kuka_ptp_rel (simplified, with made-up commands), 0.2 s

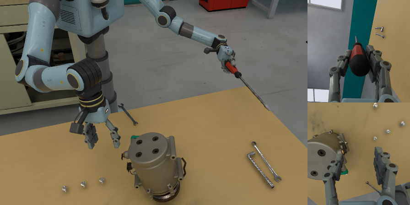R joints 33 50 83 45 -106 -112, 498 -574 239, 18 -6 -98, -95 -26 -16, 63. L joints 44 6 37 98 -62 -4, 709 107 184, 54 -84 -3, -13 -4 -99, 30. Torso joints 461. Camera 851 -938 824, -35 67 -65, 88 47 1

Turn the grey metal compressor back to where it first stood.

R: PTP_REL {A1 8.54, A2 -6.81, A3 -6.35, A4 -6.15, A5 -3.19, A6 -20.12}
L: PTP_REL {A1 -1.50, A2 2.25, A3 2.08, A4 0.00, A5 2.61, A6 -0.52}
L: GRIP(1.0)
